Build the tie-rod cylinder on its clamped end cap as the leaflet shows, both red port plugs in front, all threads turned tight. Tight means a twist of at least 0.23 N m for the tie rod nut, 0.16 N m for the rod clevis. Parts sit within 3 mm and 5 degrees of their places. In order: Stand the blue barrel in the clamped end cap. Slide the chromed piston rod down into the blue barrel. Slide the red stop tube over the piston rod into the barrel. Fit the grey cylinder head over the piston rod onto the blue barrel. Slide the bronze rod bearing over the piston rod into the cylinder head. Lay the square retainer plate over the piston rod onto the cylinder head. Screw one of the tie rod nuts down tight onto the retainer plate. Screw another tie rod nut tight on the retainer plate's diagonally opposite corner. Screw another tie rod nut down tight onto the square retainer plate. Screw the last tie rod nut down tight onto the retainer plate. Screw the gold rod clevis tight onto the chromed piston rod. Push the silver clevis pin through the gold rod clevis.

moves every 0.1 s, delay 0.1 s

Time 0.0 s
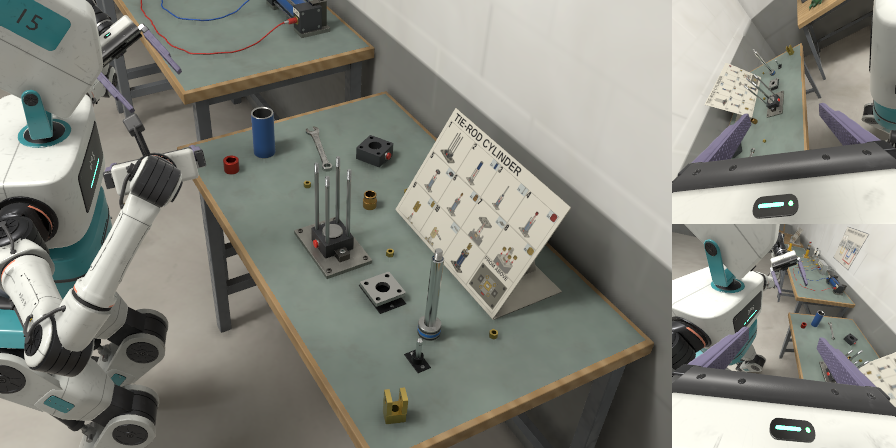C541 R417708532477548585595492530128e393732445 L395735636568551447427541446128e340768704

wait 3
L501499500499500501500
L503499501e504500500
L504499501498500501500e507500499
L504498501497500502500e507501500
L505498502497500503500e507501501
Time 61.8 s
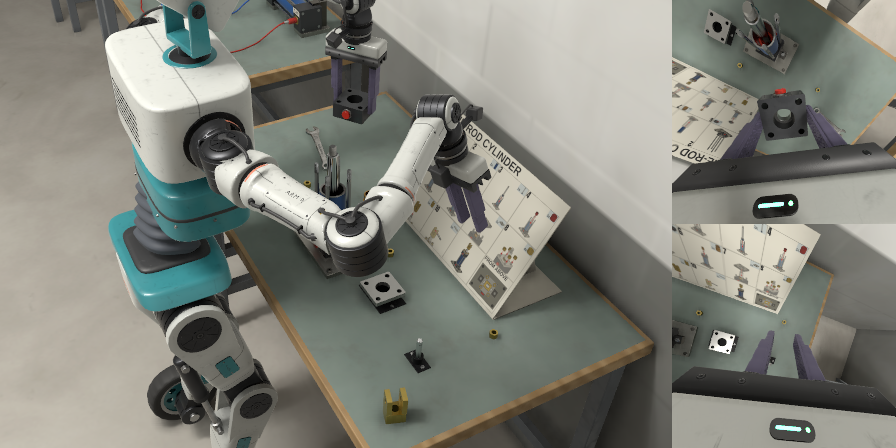C541 R564745534534594502559481422036e506698468 L507743634500600500413500550076e449678682

L485474453500524500500e512486477
L485477451499522500500e513488475
L485483452499519500500e513490474
L486490456500515500500e512493475
L490498467500511500500e509497481
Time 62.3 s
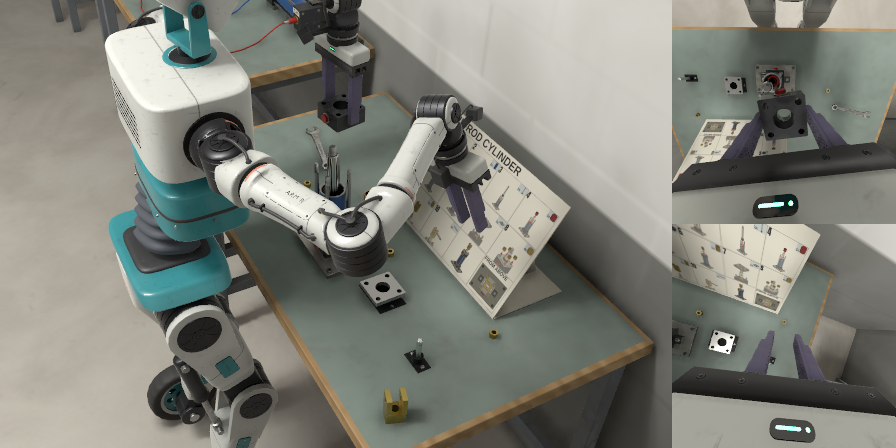C541 R564745534534594502559481422036e506699468 L499732608500600500443500582076e456672669

L493505478499507500500e507502488
L497509490499503500500e504504495
L499509497e502503499
L500504500500500500500e501502501
hold
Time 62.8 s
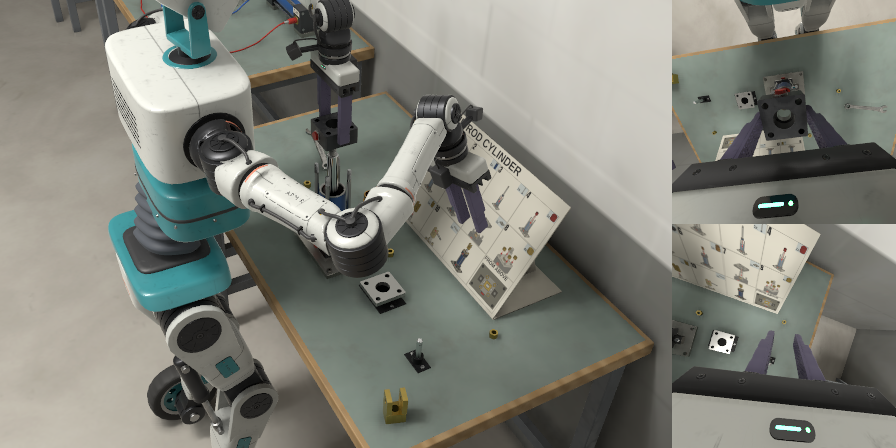C541 R564745534534594502559481422036e506699468 L496737597500600500454500589076e460673663

hold
hold
hold
L499496500
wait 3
L498500500
L497506500
L498510501
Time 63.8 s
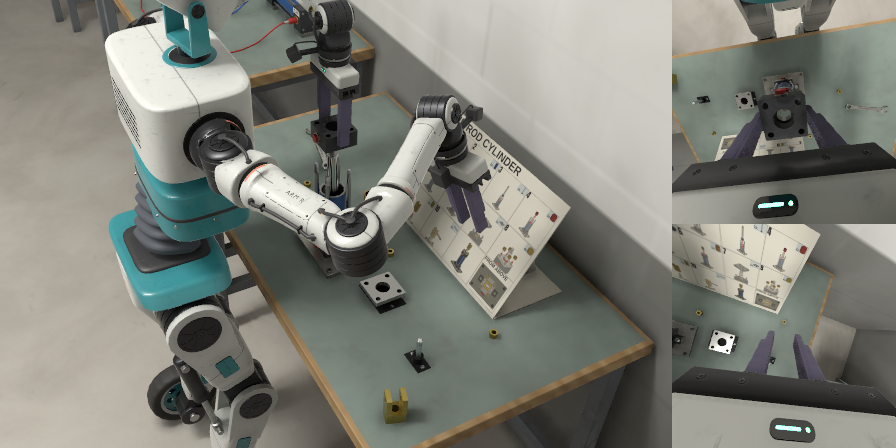C541 R564745534534594502559481422036e506698468 L496738597500600500453500589076e461674663

L499511500
L500509500
L499506499
L499504500
L499506500
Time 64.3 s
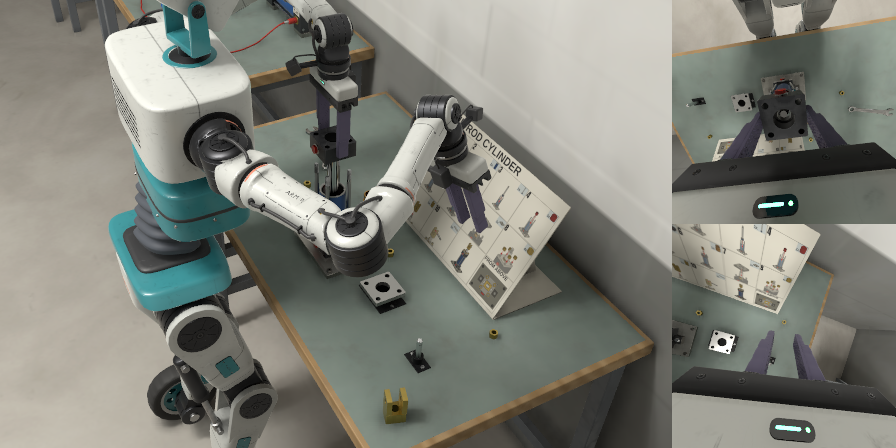C541 R564745534534594502559481422036e506698468 L496745597500600500453500588076e461677664

L500511500
L500515500e501505501
L499511500e501504500
L499506500e500503502
L499506500e501503500
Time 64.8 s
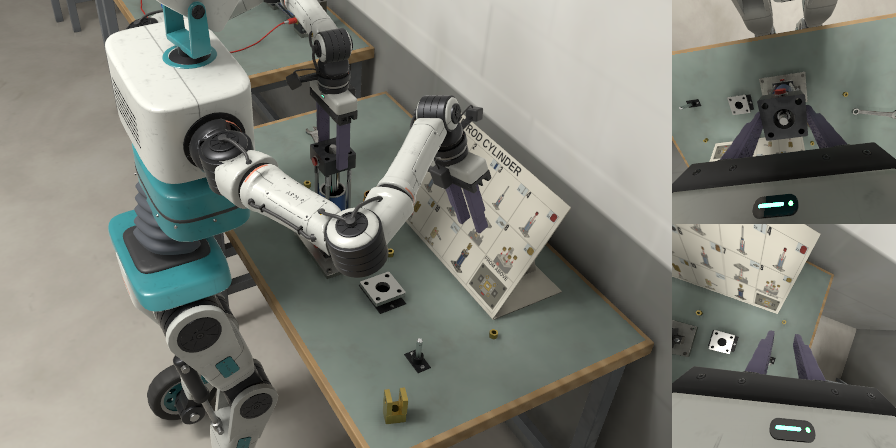C541 R564745534534594502559481422036e506699468 L496753597500600500454500589076e462681665

L500510500e501505501
L499516500e502508501
L499521500e503510500
L499521500e503510499
L500516500e502508500
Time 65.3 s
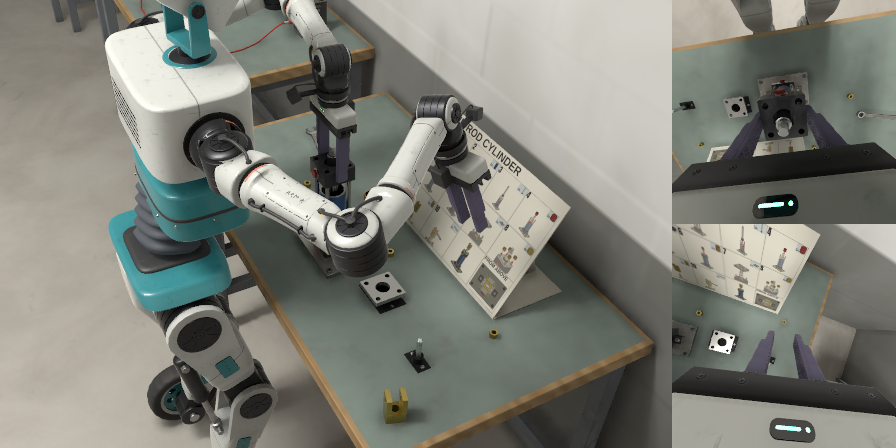C541 R564745534534594502559481422036e506699468 L496762597500600500453500588076e464685665

L499510500e501505500
L500505500e500502501
L499503500e500502501
L499502500e500501501
hold
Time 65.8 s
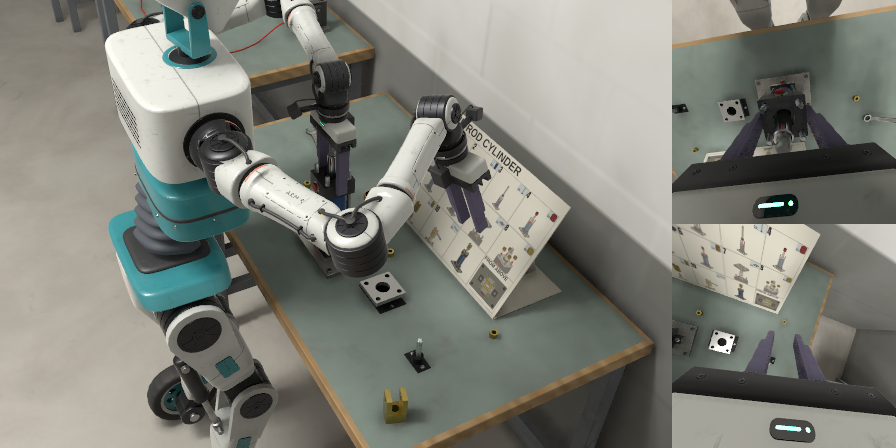C541 R564745534534594502559481422036e506699468 L496770597500600500453500589076e465689665

L499498500500500500500
hold
hold
L500496500
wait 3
L500500500500500500520
hold
hold
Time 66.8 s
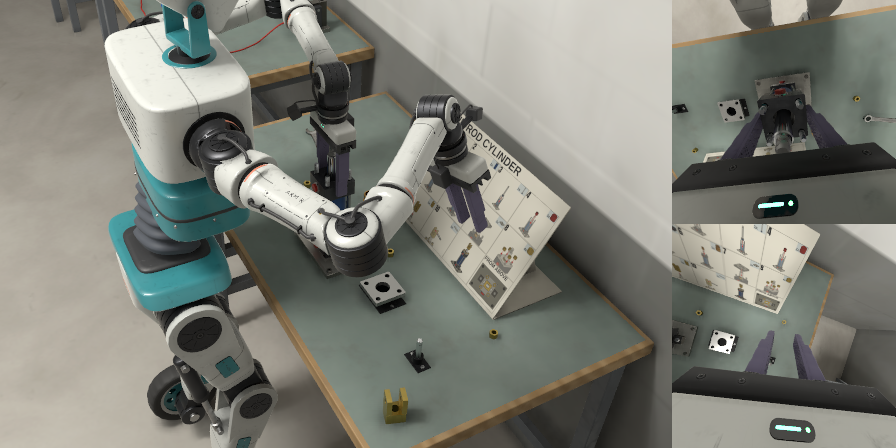C541 R564745534534594502559481422036e506698468 L496771597500600500453500589076e465690665

hold
hold
hold
hold
hold
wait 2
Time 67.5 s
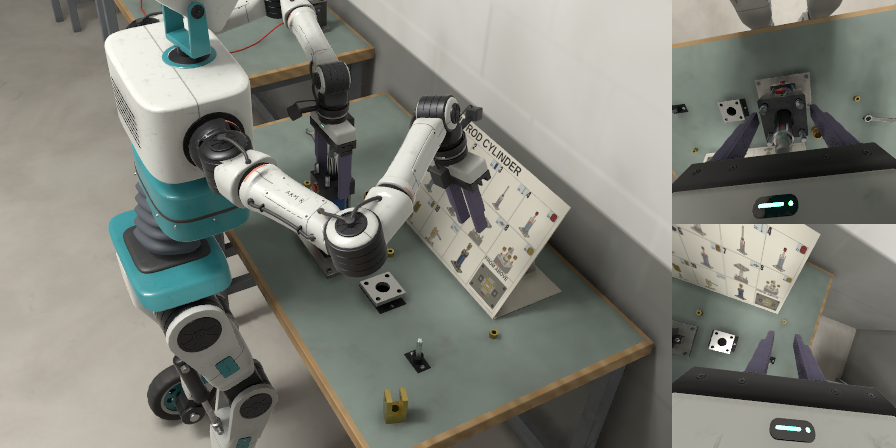C541 R564745534534594502559481422036e506699468 L496771597500600500454500589096e465690665

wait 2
L499491500
L499480500
L500471500
L500466500
L500463500
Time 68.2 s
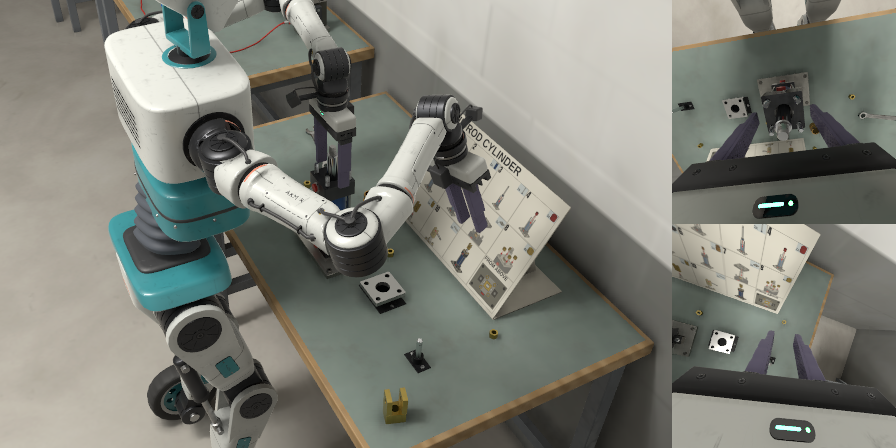C541 R564745534534594502559481422036e506699468 L496761597500600500453500588096e464686665

L500463500500500500466
L500467500
L500472500
L501481503500498500500
L503493507500495499500
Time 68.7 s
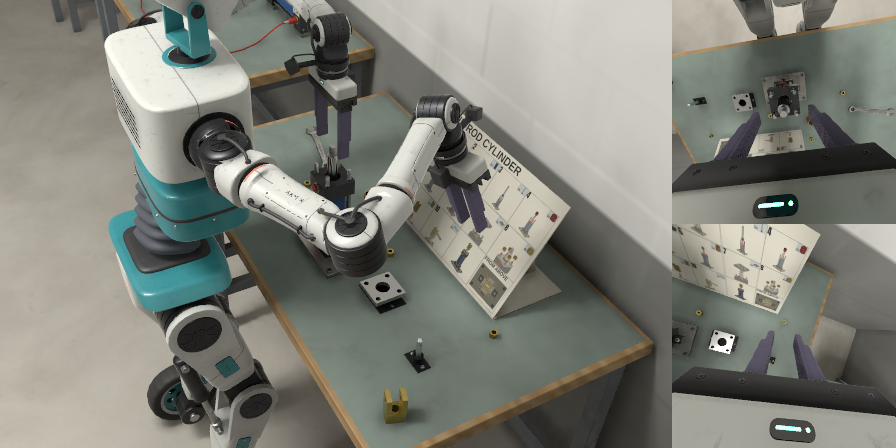C541 R564745534534594502559481422036e506699468 L496743597501600499453501588077e461677665

L507507514499489497500
L510519521497482494500
L511526524495474490500e484506528
L512530525494468488500
L513530524493466489500
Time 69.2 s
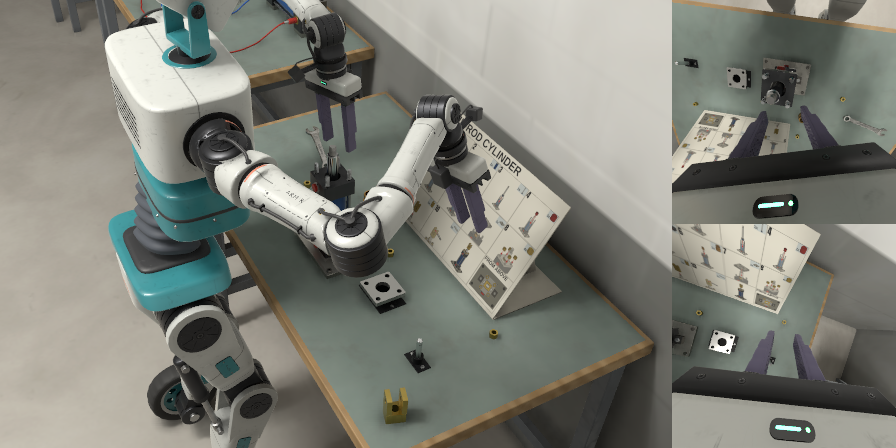C541 R564745534534594502559481422036e506699468 L500751607513599497427512567062e456679674

L512529522492465491500
L510527521491465493500
L509527520490464495500
L509527520490464497500
L509528520490464499500
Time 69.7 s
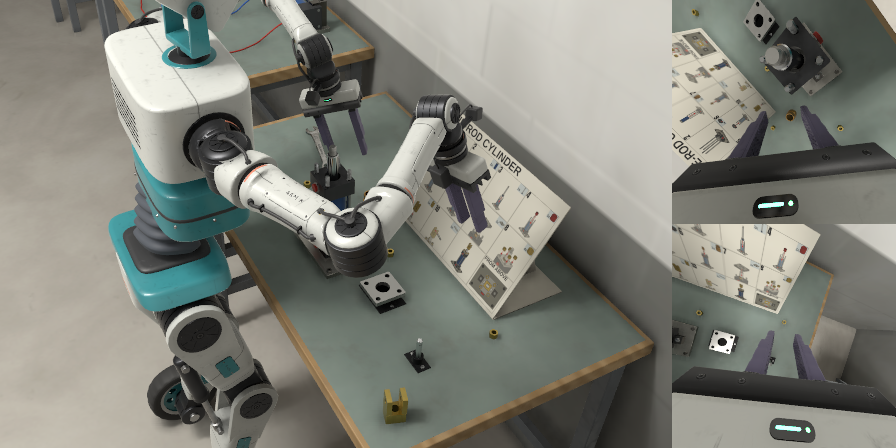C541 R564745534534594503559481422036e506699468 L506767619530595496405530505062e449686685

L508528520490464501500
L508528519489464502500e496519507
L508530519487464502500e493521509
L508532519486465501500e491526510
L509535519486465501500e489527510
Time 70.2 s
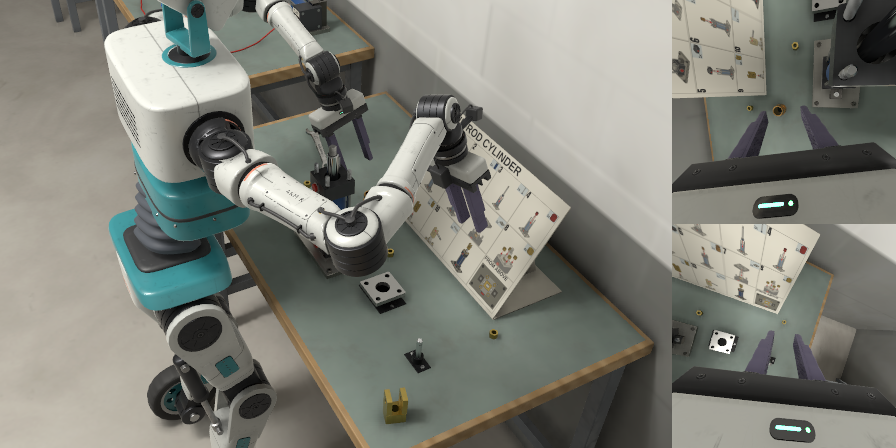C541 R564745534534594503559481422036e506698468 L511783630530595496425521438062e446698690

L511537519485466500500
L512536517486471499500
L512533512489478499500
L509527506493487499500
L507518501497494499500
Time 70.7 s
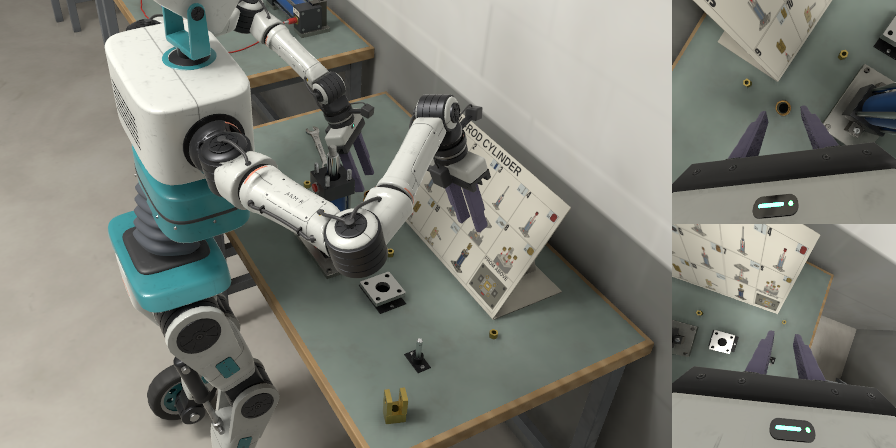C541 R564745534534594502559481422036e506699468 L516802638534594489467501406062e441713693

L504508499
L501502499
hold
hold
hold
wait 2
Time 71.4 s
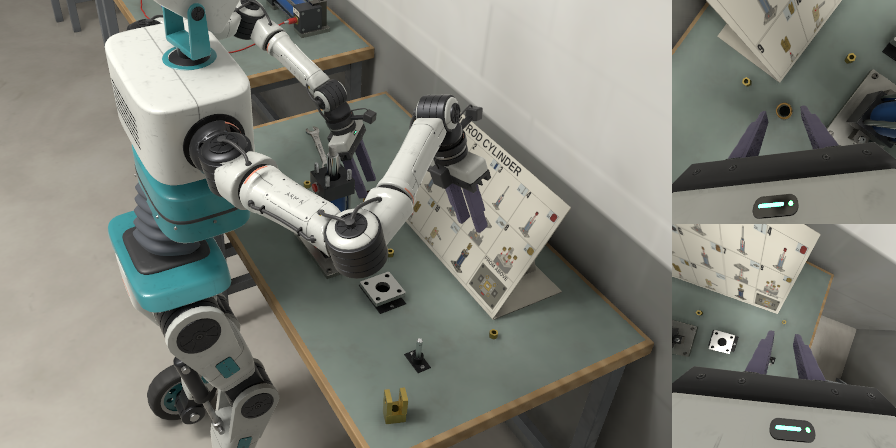C541 R564745534534594502559481422036e506699468 L518806638535593489470500405062e441717692

L503508500
L507517499
L507517498
L505512498500500500500
hold
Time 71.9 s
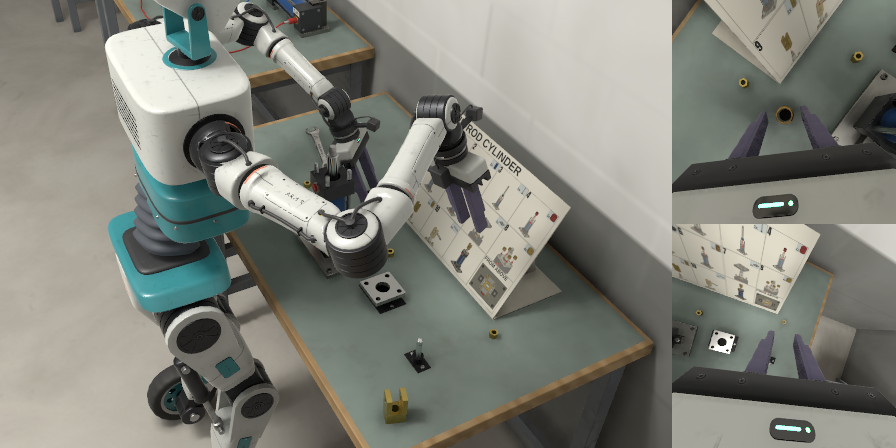C541 R564745534534594502559481422036e506699468 L520811638535593489470500405062e443720690

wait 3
L500500500500500500460
L500500500500500500460
L500500500500500500460
hold
hold
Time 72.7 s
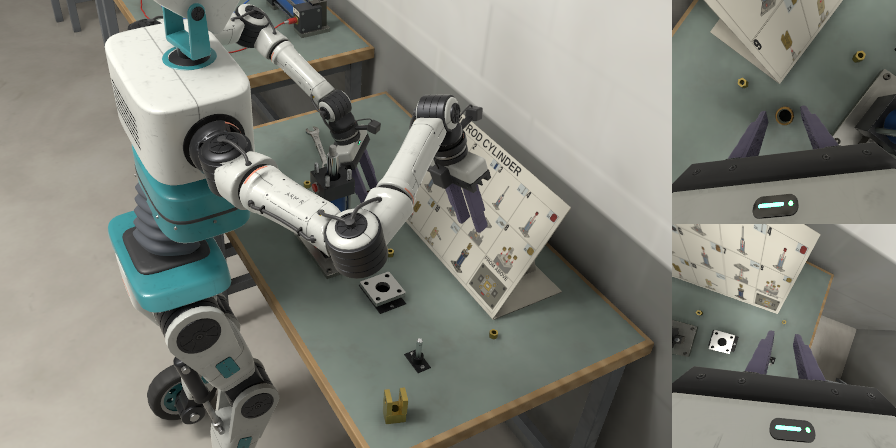C541 R564745534534594502559481422036e506699468 L520812638535593489470500405057e443721690

L500500500500500500460
L500501500500500500490
L500501500500500500490
L500501500500500500490
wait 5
L500491500
L500481500
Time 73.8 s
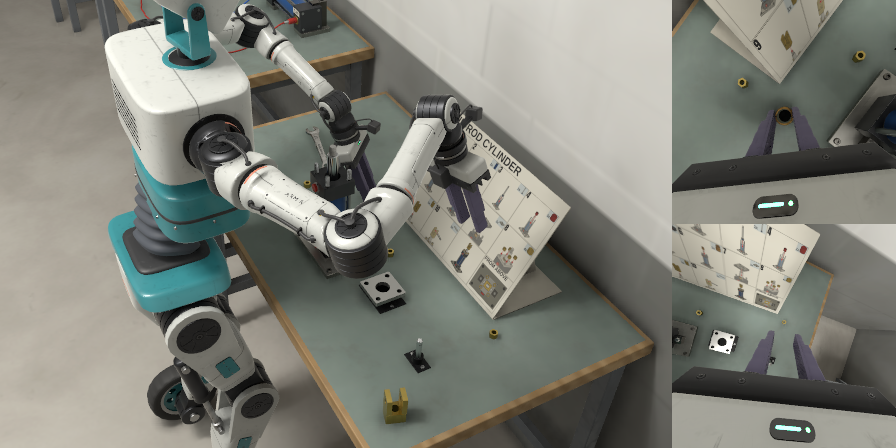C541 R564745534534594502559481422036e506699468 L520812638535593489470500405031e444721689

L500468498500503500500e500480504
L497459494500506501500e500473505
L495451490501508501500
L492448487501510501500
L491446484500513501500
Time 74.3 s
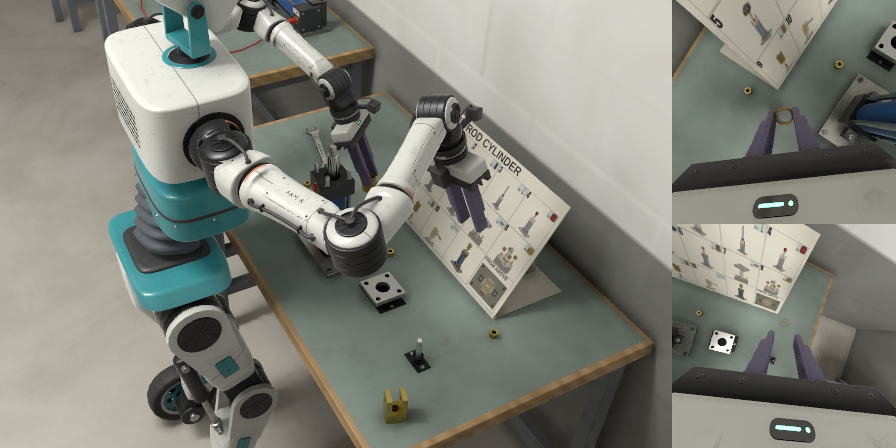C541 R564745534534594502559481422036e506699468 L519794635533594487463500407031e443710692

L490447482500515502500
L489448481500515501500
L488448479500516501500
L487449477500517501500
L486450475500517500500e504475493
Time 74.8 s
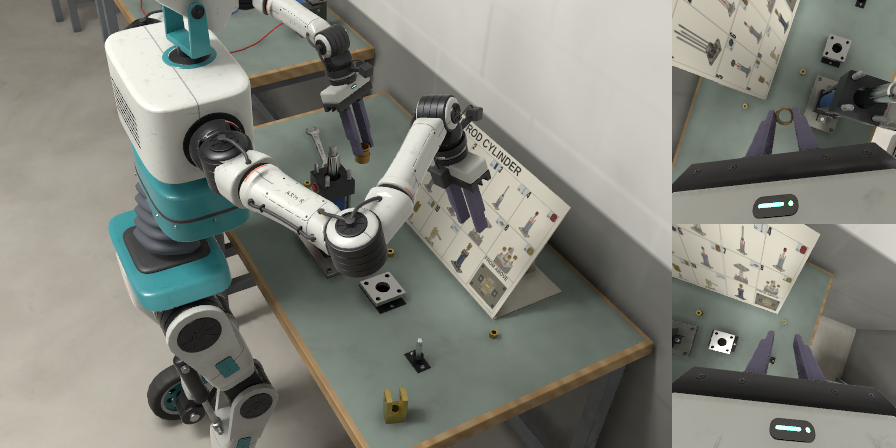C541 R564745534534594502559481422036e506699468 L513766626527594480439500420031e442697693

L485452474499516500500
L484453472499515500500
L483455470499514500500
L482459468499513499500
L482468469499510499500
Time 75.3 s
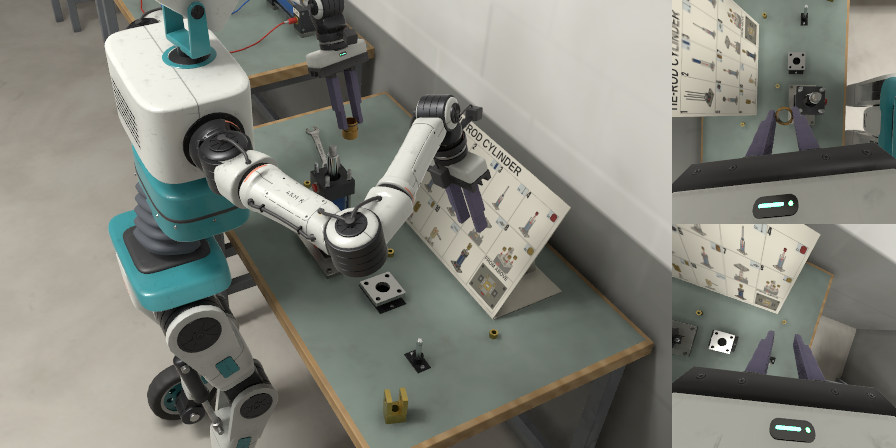C541 R564745534534594502559481422036e506699468 L505739611520594472419500442031e445685688

L483479471499507500500
L487493477499505500500
L491504484499504500500
L495512492
L498514497
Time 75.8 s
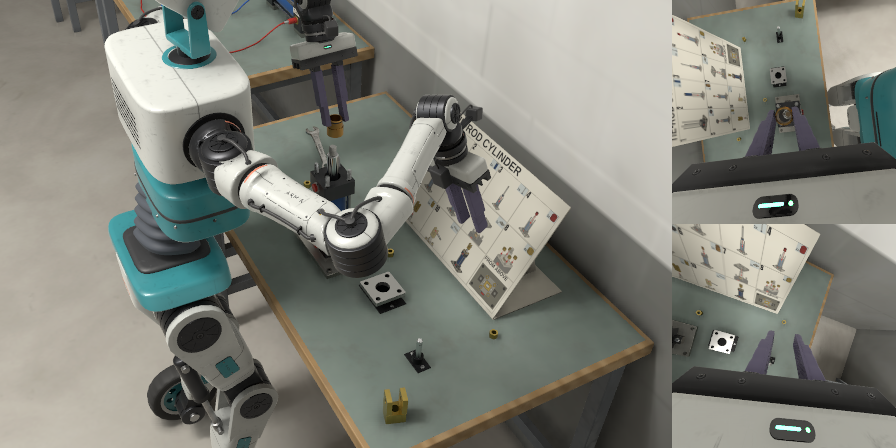C541 R564745534534594502559481422036e506699468 L497731597517593469412500453031e449680683

L500509499
hold
L500500501
hold
hold
hold
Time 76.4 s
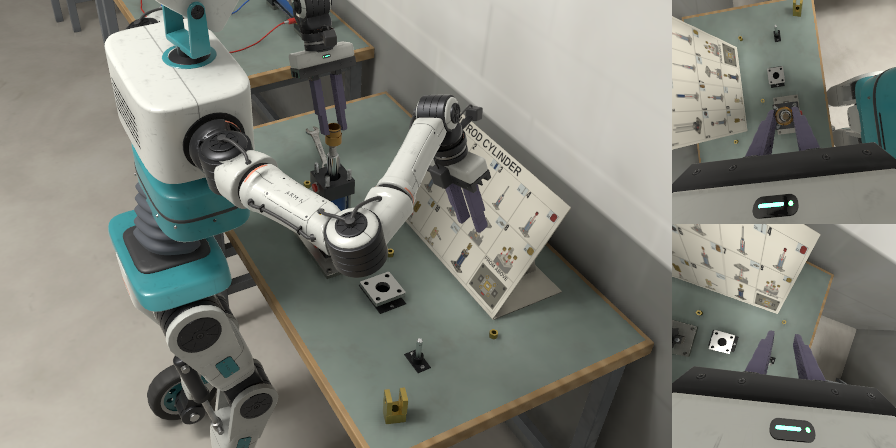C541 R564745534534594502559481422036e506699468 L497735596517593468411500453031e449682683

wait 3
L499504500
L498508501499501499500
L499511501
L500511500e499502502
L500512500
L500511500
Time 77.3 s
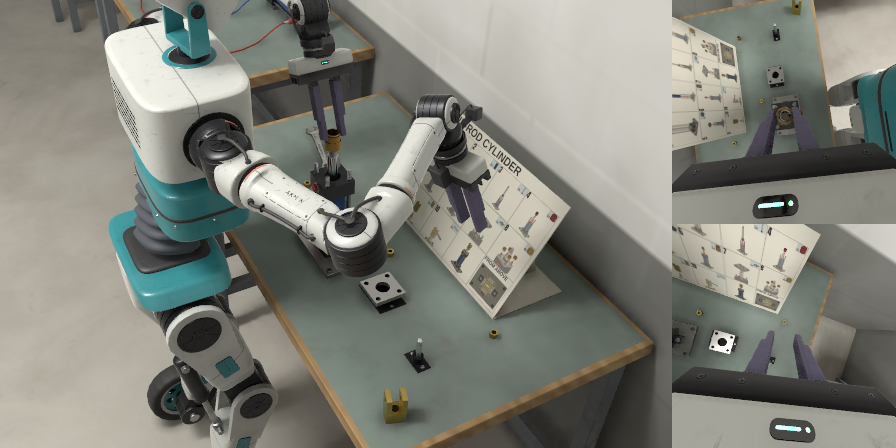C541 R564745534534594502559481422036e506699468 L496739597517593467411500454031e449684684

L500510500
L500509500
L500514500
L500520500
L500525500
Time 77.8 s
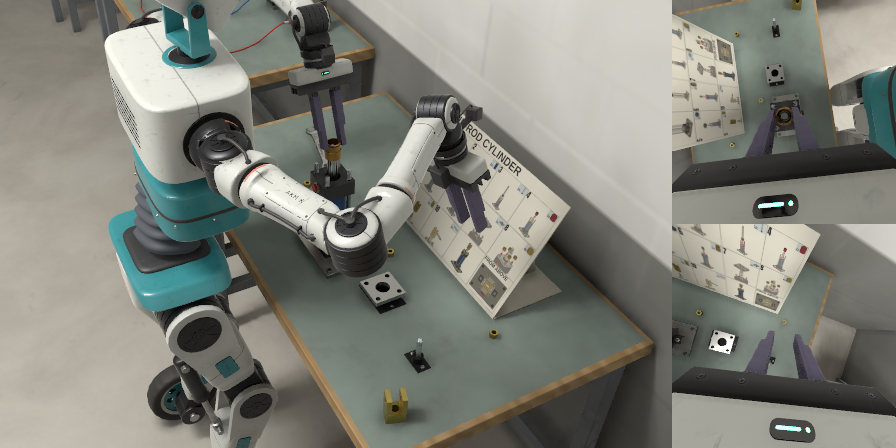C541 R564745534534594502559481422036e506699468 L496746596517593467411500454031e449687685

L499526500
L499520500
L500513500
L500509500
L500509500
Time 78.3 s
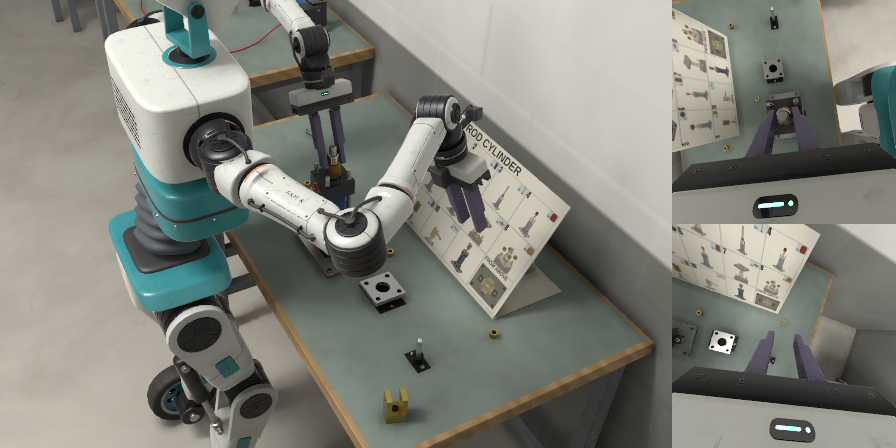C541 R564745534534594502559481422036e506699468 L496757597517593467411500454031e450693685

L500510500
L500511500
L500509500
L500507500
L500504500
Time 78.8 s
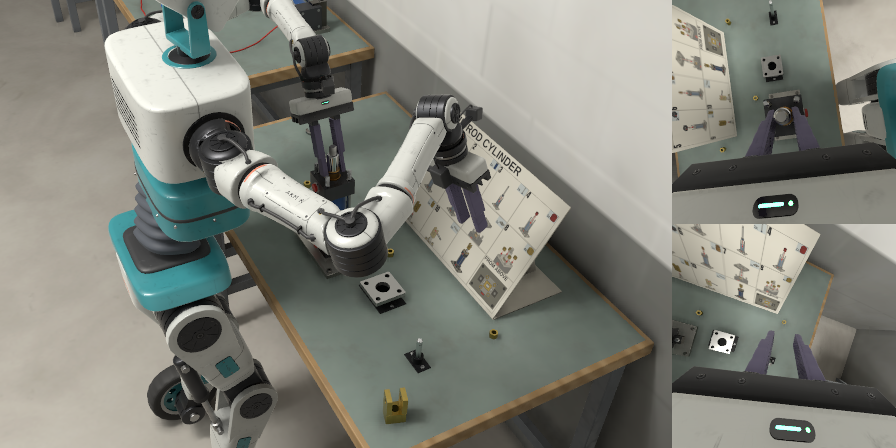C541 R564745534534594502559481422036e506699468 L496763597517593467411500454031e451696685

hold
hold
L500500500
hold
hold
hold
L500500500500500500511
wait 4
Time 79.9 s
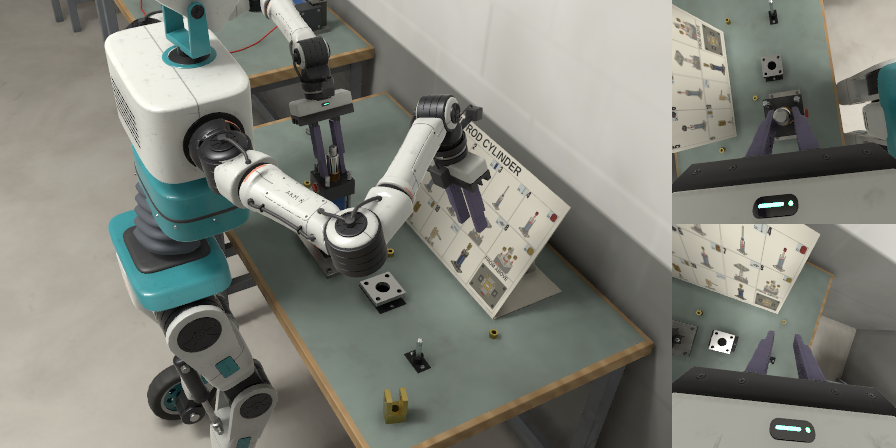C541 R564745534534594502559481422036e506699468 L496763596517593467411500454038e451696685

hold
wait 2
R498506508501500500540 L500491500
R496514518501501500540 L500480500
R497523529501501501540 L501471500
R499530537503501501540 L500466500
